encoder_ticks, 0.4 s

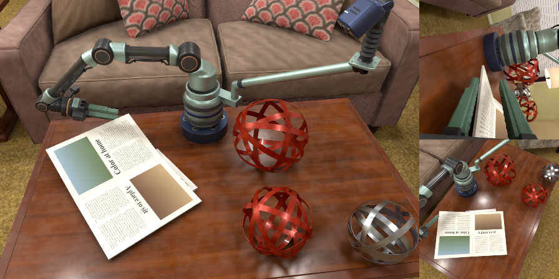R joints 52 78 53 123 -69, 196 -247 562, -60 75 -27, 12 42 90, 33. Camera 754 572 1314, -59 -43 -69, -58 82 -1
2636,2935,2655,3446,1258,33

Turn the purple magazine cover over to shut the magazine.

2586,2775,2817,3447,1297,33
